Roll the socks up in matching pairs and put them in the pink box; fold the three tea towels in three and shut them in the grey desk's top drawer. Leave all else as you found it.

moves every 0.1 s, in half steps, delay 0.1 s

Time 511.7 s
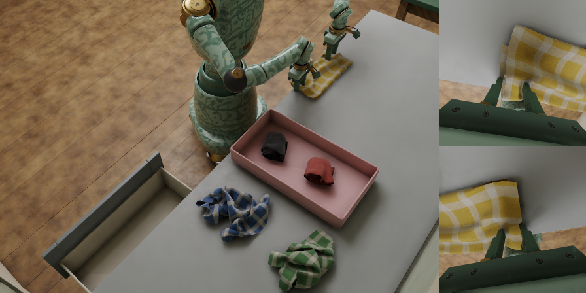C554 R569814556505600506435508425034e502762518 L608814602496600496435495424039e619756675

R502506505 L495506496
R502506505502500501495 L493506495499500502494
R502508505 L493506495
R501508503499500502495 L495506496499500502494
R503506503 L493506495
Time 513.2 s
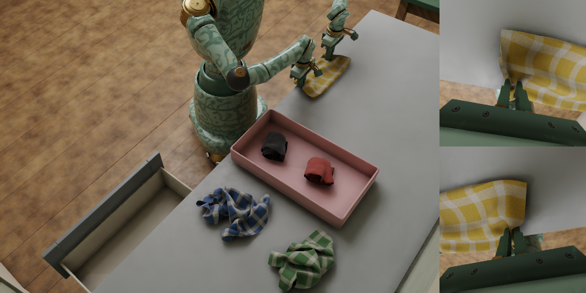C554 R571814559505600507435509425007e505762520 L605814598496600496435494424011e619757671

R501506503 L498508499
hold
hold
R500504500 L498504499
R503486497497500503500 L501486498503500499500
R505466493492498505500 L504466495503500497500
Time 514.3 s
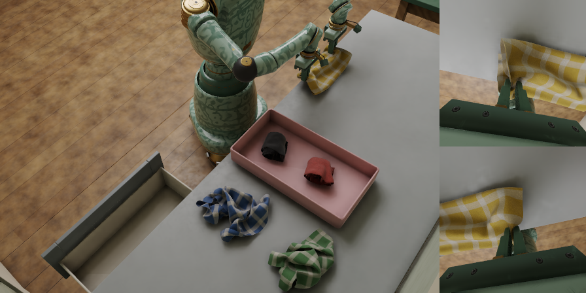C554 R573802558501600499435499424006e511751520 L606801596501600499435500424011e621749668

R503448497496500494500 L503448497496500494500
R504448495495500496500 L505450498496500494500
R504448495495500496500e504470500 L503450497496500494500
R504448495496500494500 L503448497496500494500
R501448496496500494500 L503448497496500494500
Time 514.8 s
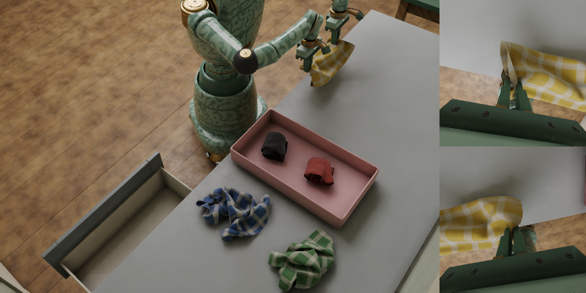C554 R574788556505600495435500424006e511742519 L607788596506600495435500424011e622741669

R497448501494500493500 L499446502495500496500
R493446506494500493500 L493446506494502493500
R490444509494500493500 L491444507494500493500
R491442507494500493500 L491444507494500493500e499472508
R491442507494500493500 L491442507494500493500e498472506
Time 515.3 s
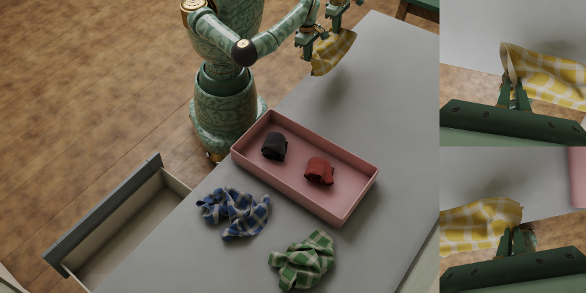C554 R573773557512599489435500424006e510729518 L606773596512599489435499424011e622730671

R491446507494500493500 L490446509494500493500
R493466506 L493466506
R497488503 L497488503499500497500
R500500500500500500500
hold
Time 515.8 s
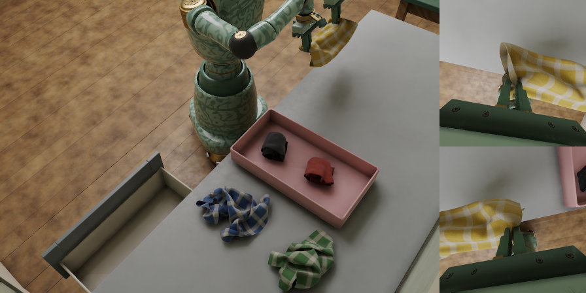C554 R572766558515598487435500424006e509723518 L605766598516598486435500424011e622726672

hold
hold
hold
hold
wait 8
B500497500
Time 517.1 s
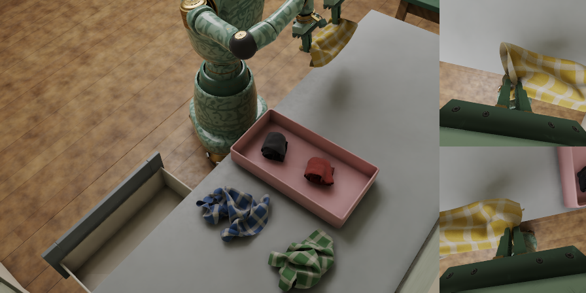C554 R572766558515598487435500424006e509723518 L605766598516598486435500424011e622726672

B499492499
B499487499
B499482499
L498498499 B499477498
B498472498
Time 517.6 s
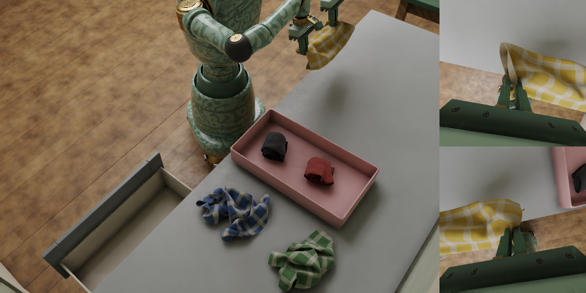C554 R566766553515598486435500424006e503723513 L600766592515598486435499424011e617726666

B498467497
B497462497
B497458497
B497454497
B497450496
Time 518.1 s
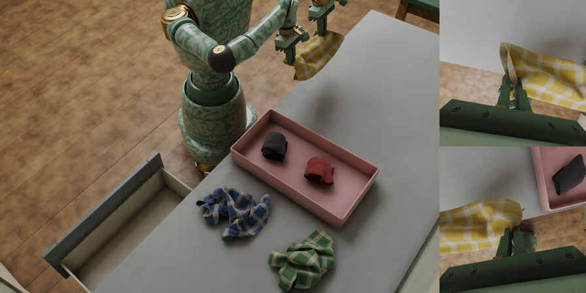C554 R551766537515598486434500425006e488723498 L585765576515598486434499425011e603726650

B496446496
B496442495
R497498501 B496439495
B496437495
B495434495
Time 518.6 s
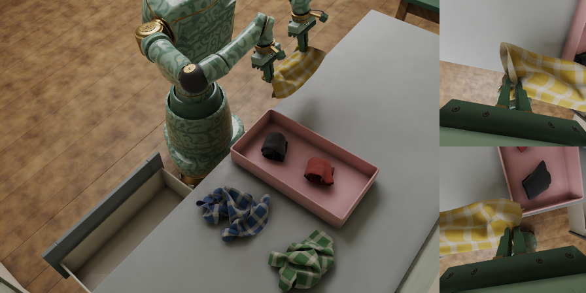C554 R531766517515598486433500426006e469723481 L565765555515598486433499426011e586726632

B495432495
B495431495
B495430494
B495428494
B495428494
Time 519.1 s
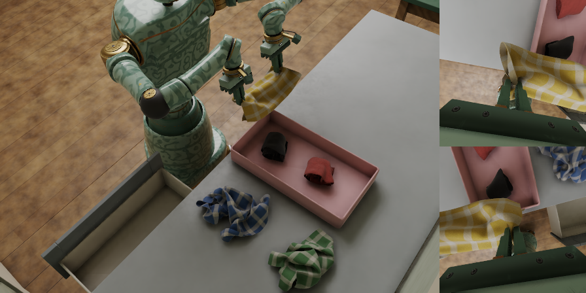C554 R503766491515598486431500427006e441723457 L538766529515598485432499427011e561726605

B495428495
B495429495
B495429494
B495430494
B496432495
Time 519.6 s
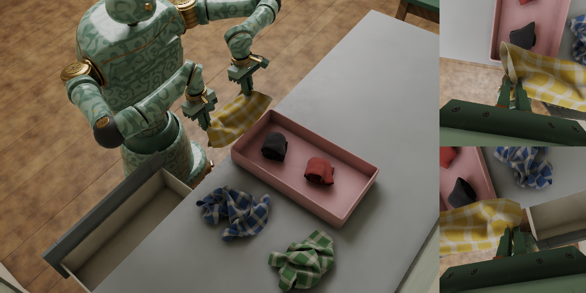C554 R474766464514598485430500429006e411723431 L510766501515598485430499428011e534726577

B496434495
B496436495
B495439495
B496442495
B496445496
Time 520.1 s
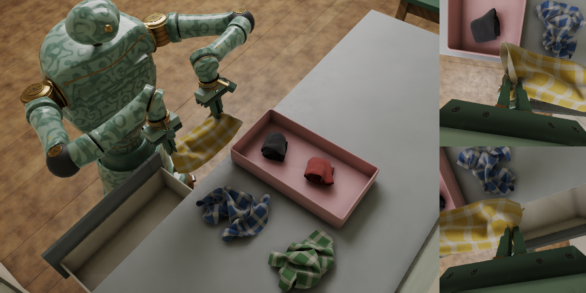C554 R444766439514598485429500430006e379723404 L481765475514598485429500430011e504726547

B497448496
B497452496
B497457497
B497461497
B498466497
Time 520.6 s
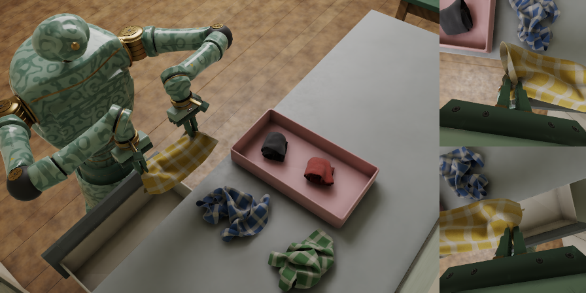C554 R426766423514598485428500431006e362723391 L464765459514598485428500431011e489726533

B498471498
B498475498
B499480498
B499486499
B499491500
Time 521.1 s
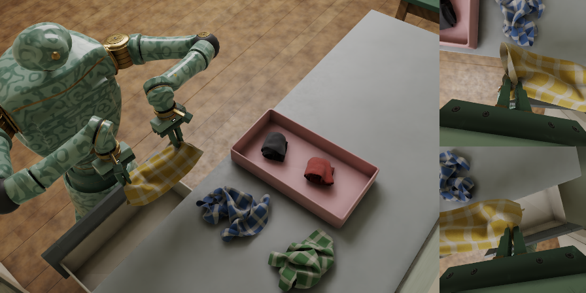C554 R415766414514598485427500431006e349723381 L452765449514598485427500431011e477726521

hold
hold
hold
hold
hold
hold
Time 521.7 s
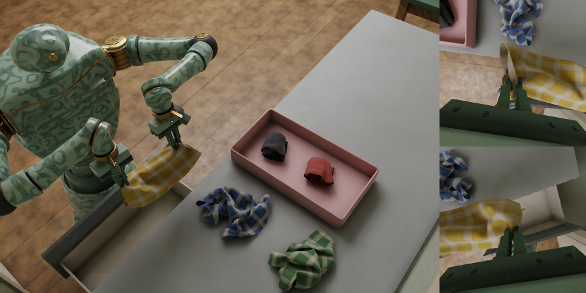C554 R414766413514598485427500431006e348723380 L452766449514598485427499431011e476726521

hold
hold
R483512494502498501500 L480512497502498501500
R467524486501496503500 L462524492501496503500
R458532480503494503500 L452530486503494503500
R460530481503494503500 L451530488503494503500
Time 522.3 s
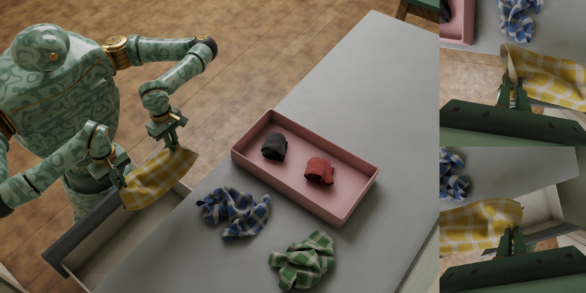C554 R410769411513598486429500430006e343727377 L447769448513598486429499430011e475727516

R461530484503494503500 L453530489501494503500
R459530483501494503500 L453530489501494503500
R459530483501494503500 L453530489503494503500
R460530481503494503500e460534487 L453530489503496503500
R461532484503494503500 L453530489501496503500
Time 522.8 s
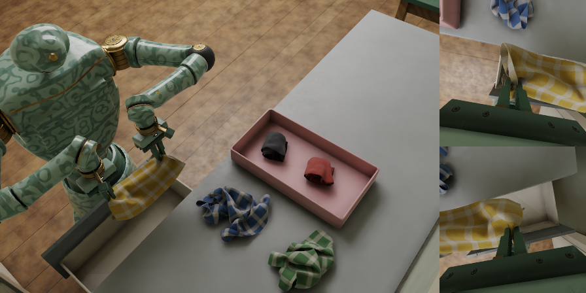C554 R401776407512599488432500426006e334732374 L436776445512599489433500426011e474728508

R463534484503494503500 L455534490503496503500
R471542487502496505500 L467542492503496503500e491532471
R482552491504500506500 L481552495504498506500
R489558496504500506500 L489558496504500506500
R489558496504500506500 L489560494504500506500
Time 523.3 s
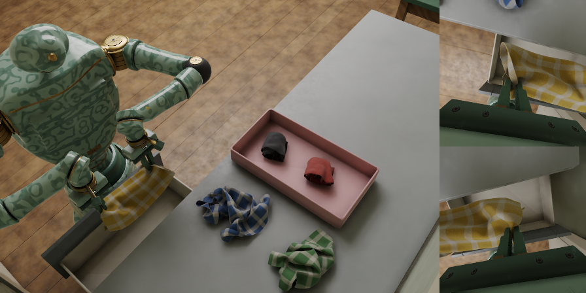C554 R393788403508599493435500424006e325744372 L427788442508599493435500424011e471736499

R487558495504500506500 L487558495502500505500
R488558493504500506500 L487558495502500505500
R488558493504500506500e485546507 L489558496504500506500
R487554495505500504500 L489554496504500506500
R492536497 L492534497e494536498
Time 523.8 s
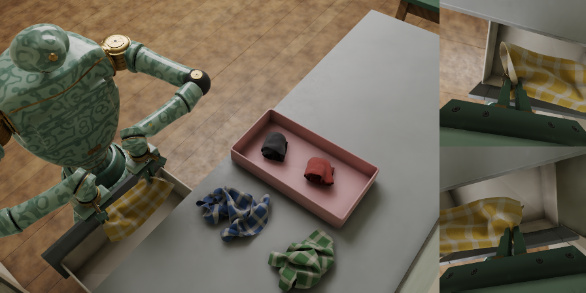C554 R391802401504600497435500424006e323752373 L424802441504600497435500424011e469745497

R497512501500500500500 Le497520501
L499500502
hold
hold
hold
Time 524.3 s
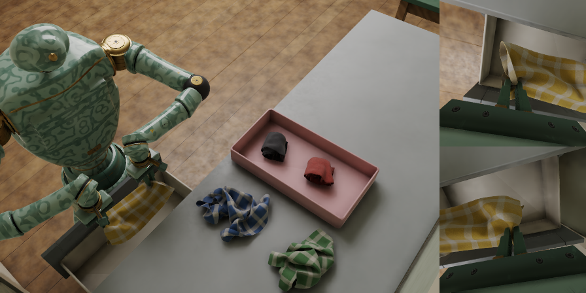C554 R390807401503600498435500424006e321755373 L423807440503600497435500424011e468750497

hold
hold
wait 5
R499518497 L500518500
R499536497498500499500 L499536497
R497546497 L499546497498500499500
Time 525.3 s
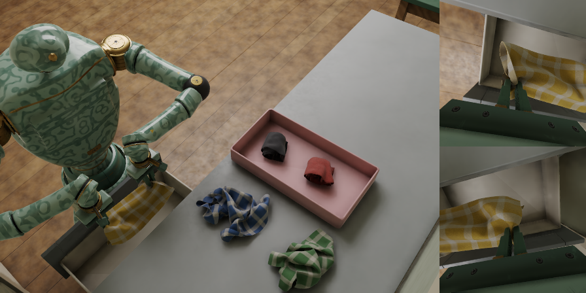C554 R390808401503600498435500424006e321756374 L423808440503600498435500424011e468751497

R499544497499500497500 L499544497
R499544497 L500546500499500497500
R498544499499500497500 L499546497499502497500
R497546497 L499544497
R497544497498500499500 L499544497498500499500
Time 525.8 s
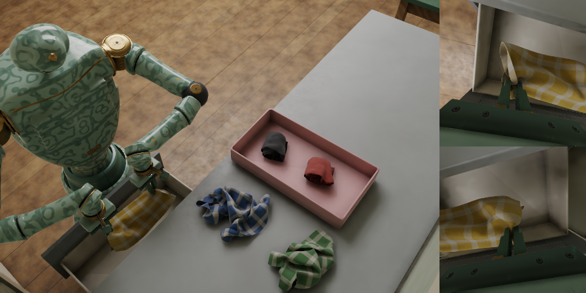C554 R390821400504600497435500424006e319765376 L423822439504600497435500424011e465760498

R499544497496500499500 L499544497497500497500
R501544496497500497500 L501544496497500497500
R508538490498500495500 L510538491495500496500
R520532482494500493500 L521532482494500493500
R525528477492500493500 L527528478494500493500
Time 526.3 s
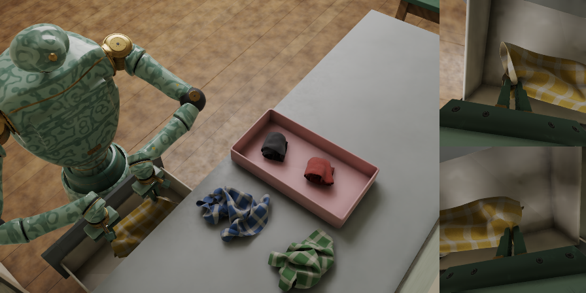C554 R390832399506600495435500424006e318770379 L424832438506600495435500424011e463766498

R527528478493500491500 L527528478494500493500
R527528478495500492500 L527528478492500493500
R526528476493500491500 L527528478493500491500
R526528476493500491500 L525528477493500491500
R525528479494500493500 L522528480494500493500
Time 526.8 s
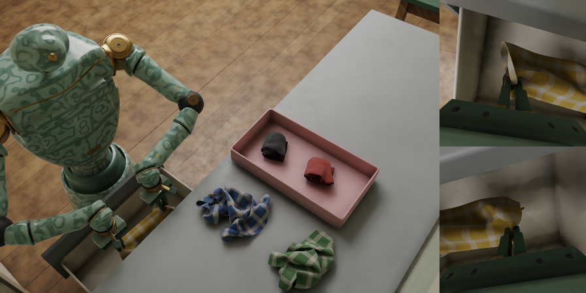C554 R397840393512599489435500424006e320775381 L431840432512599490435500424011e461770498

R508528495500500500500 L507530494499500502500
R490530509506500507500 L490532509505500508500
R479532516509500510500 L481532516508500512500
R479532518510500512500 L479532518510500512500
R479532518510500512500 L478532520510500512500
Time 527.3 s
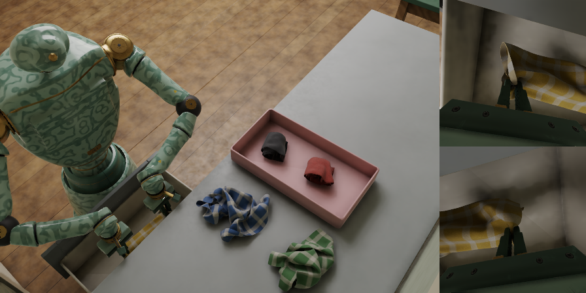C554 R398848392510599491435500424006e322778384 L432848431510599491435500424011e458774498

R478530520510500512500 L478530520510500512500
R475528521510500512500 L477528521510500512500
R475524521512500515500 L475524521512500515500
R475522523513500516500 L475522523512500515500
R475522523513500516500 L473522522512500515500
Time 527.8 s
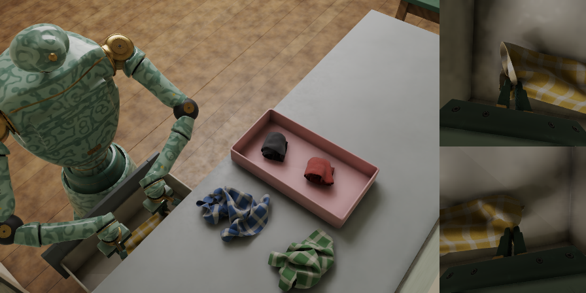C554 R392856397497600502435500424006e324781386 L425856436497600502435500424011e455779498

R472522524512500515500 L473522522512500515500
R473522520510500514500 L475520523512500513500
R484512513507500509500 L484512515507500509500
hold
R499498502
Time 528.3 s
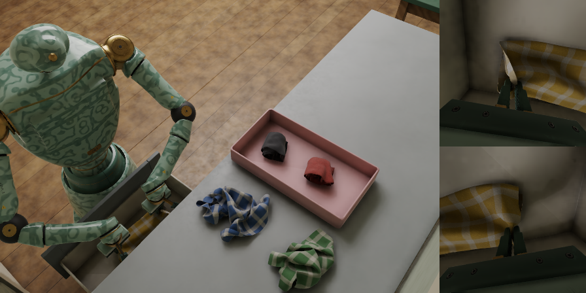C554 R386861402487599511435500424006e325783388 L420861441487599511435500424011e453782498

hold
R498502499 L500500500
R497508501502500501500 L497508503502500501500
R494516504503500503500 L493518506503500503500
R493522508 L493522508503500503500
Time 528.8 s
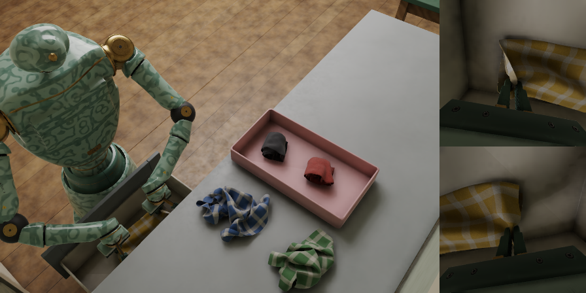C554 R386863402486598512435500424006e326784389 L419863442486598512435500424011e452783498

R493522508503500503500 L493520506503500503500
R492522505503500503500 L493520506503500503500
R492520504503500503500 L493520506503500503500
R494512504 L496514505
hold
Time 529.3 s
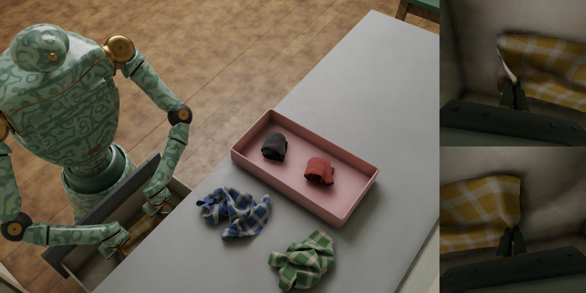C554 R384868404483597515435500424006e326786391 L418868443483597515435500424004e449785497

hold
R500500500 L499498502
hold
R500500500
R498504499 L500504500
R498508499 L500508500
R500510500 L500510500
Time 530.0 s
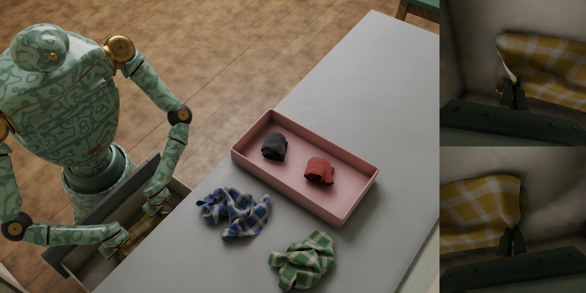C554 R384869404483597515435500424006e327786391 L418869443483597515435500424004e449785498

R500508500 L499510502
R500508500 L499510502
R498510499 L499510502
R500510500 L500510500
R500496500 L500498500
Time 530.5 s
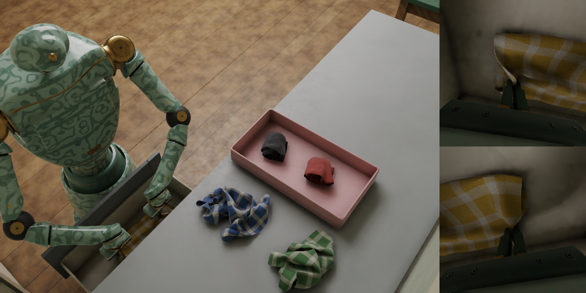C554 R384871404483597515435500424006e327787392 L418871443483597515435500424005e447787497

hold
hold
L499500502
hold
hold
hold
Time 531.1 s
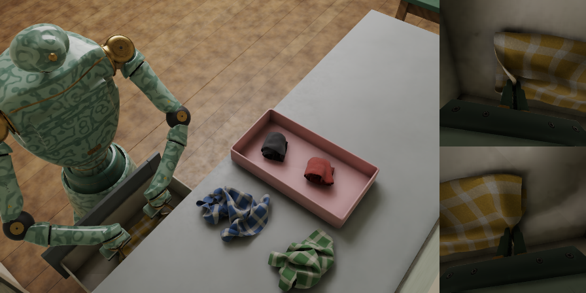C554 R384871404483597515435500424006e327787392 L418871443483597515435500424004e447787497

R498502499 L499502502
R498506499499498502500 L499506502
R500508500 L499508502
R500498500500500500500 L500498500
hold
hold
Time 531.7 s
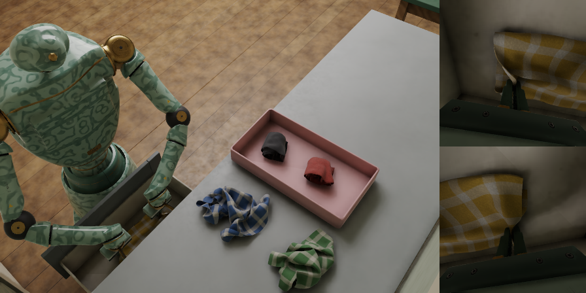C554 R384872404483597515435500424006e327787392 L418871443483597515435500424005e447787497

L499500502
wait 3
L501500503
R497502501498500499505 L501502503500500500504
R496504499 L503500503
R495504496499500502505 L504500506500500500506
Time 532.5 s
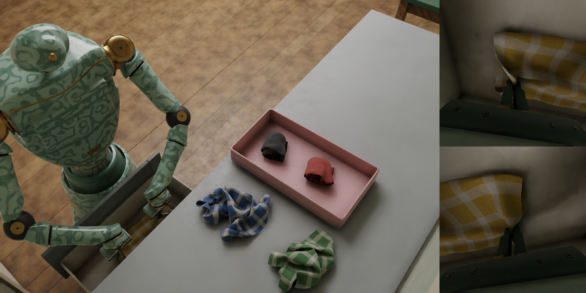C554 R384872404483597515435500424008e327787392 L418871443483597515435500424007e447787497

R495502496 L504498506
R495502496500500500507 L502500505500502500507
R493504495 L502502505
R493504495500500500506 L504504506500500500506
R492502493 L504502506
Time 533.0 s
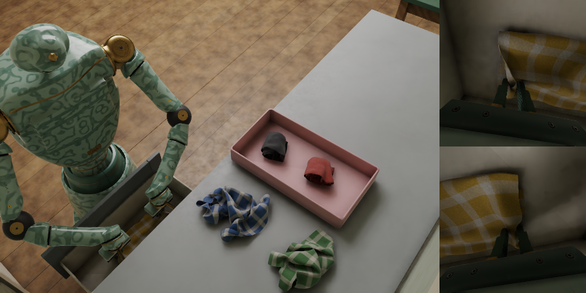C554 R383872402483597514435500424026e326787392 L419872445483597515435500424027e448787499

R492502493500500500507 L504502506500500500507
R492502493 L504502508
R493502495499500502506 L505502508500500500506
R493502495 L505502508
R493504495 L504502506
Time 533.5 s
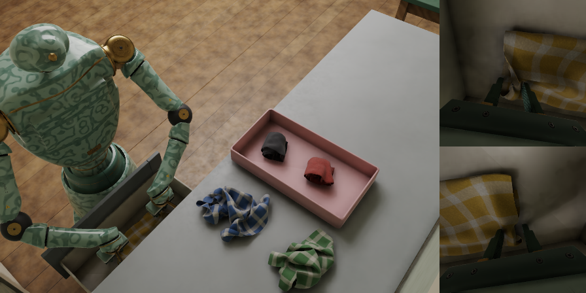C554 R382872401483597515435500424040e325787391 L420872446483597514435500424040e449787500

hold
hold
hold
R499486497498500499500 L504484501501500498500
R500468496 L504466500
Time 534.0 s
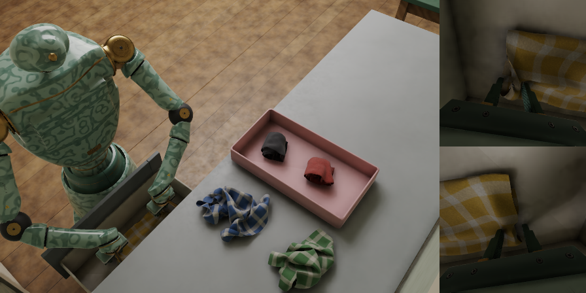C554 R381872401483597515435500424040e324787391 L420872447483597514435500424040e450787501

R503456497496500499500 L505456498499500497500
R505454498 L503456497499498497500
R508448495497500497500 L509448493498498495500
R513440488496500494500 L513442488496500494500
R516438487495500492500 L516436485494500493500
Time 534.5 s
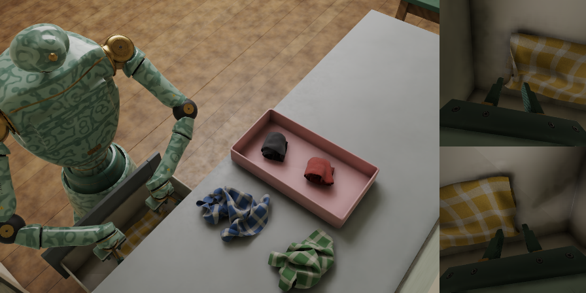C554 R382860399485598512435499424040e322781386 L422860445486598512435500424040e456780502

R518436485494500493500 L516436487495500492500
R516438487494500493500 L516436487495500492500
R516436487494500493500 L516438487494500493500
R516438487494500493500 L516438487496500494500
R517438487494500493500 L516436487496500494500
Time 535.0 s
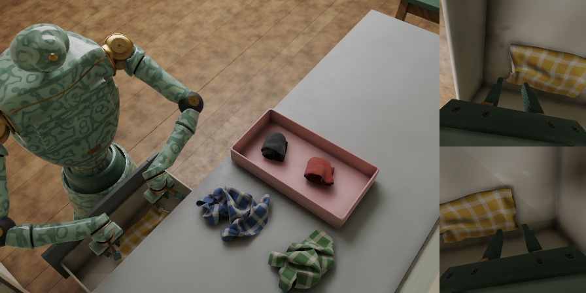C554 R387844395492599506435499424040e320774381 L427844442492599507436500424040e462771501

R514438490496500494500 L513438488496500494500
R509438493498500495500 L509440493496500494500
R506440496497500497500 L506440496
R506440496497500497500 L507438494497502497500
R506440496497500497500 L507440494497500497500
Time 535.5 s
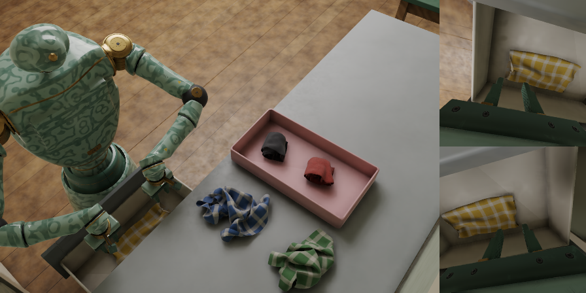C554 R389828393497600502435500424040e320766377 L429828439497600503436500424040e466762501

R507440494497500497500 L507440494497500497500
R507440494497500497500 L506440496497500497500
R507444494497500497500 L506442496
R503464497 L503464497499500497500
R502486501 L501486498
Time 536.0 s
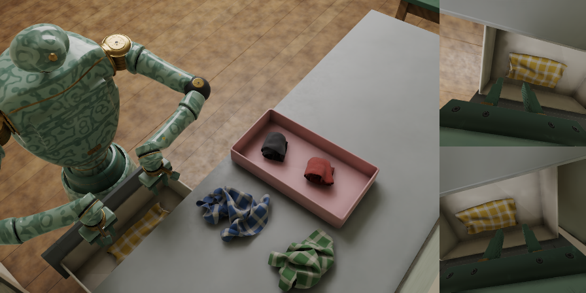C554 R391813391500600499435500424040e320758374 L431813438500600500435500424040e469752500

hold
hold
R508474495499500497500 L504474489499496497500
R519450490496500494500 L508450477496494494500
R524436487494500493500 L511436470495492492500
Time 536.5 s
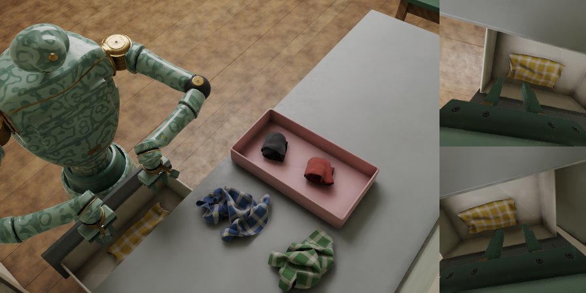C554 R392811391500600499435500424040e321757374 L431811437501600500436501423040e469751499

R526438488494500493500 L512438473495492492500
R526438486495500492500 L512438473494492493500
R528442487495500492500 L517442472494492493500
R548460490494502493500 L542460467494486493500e496480492
R572480495495504496500 L570480462496482494500e498496495
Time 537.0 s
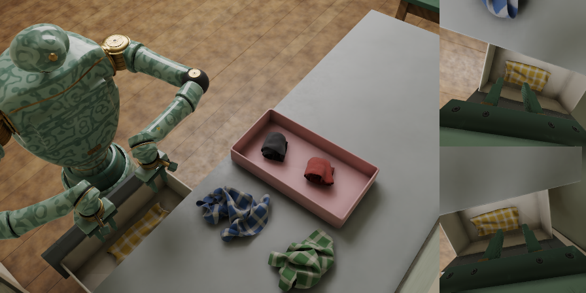C554 R399795387507600494435500424040e325748372 L435795430508600495442500419040e468739494

R586492498495506496500 L585492461498480495500e498502495
R589496496495506496500 L587492460498480493500
R587494496496506494500 L585490459496480492500
R586494498496506494500 L587492462496478494500
R589494496494506493500 L587492462496478494500
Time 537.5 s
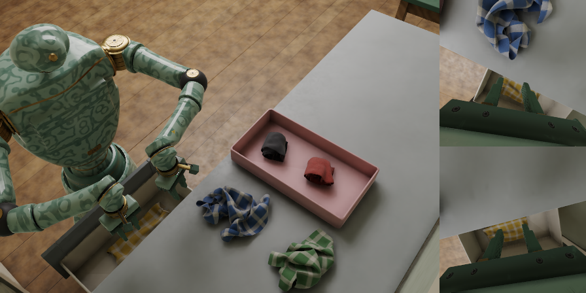C554 R419792386510599490432499427040e343746378 L455791419514599495457501410040e467738492

R589494496494506493500 L587492460496478492500
R587494496494506493500 L585492459496480492500
R581494496496506494500 L580492463496480492500
R552496498 L551494478
R521496501 L521496491
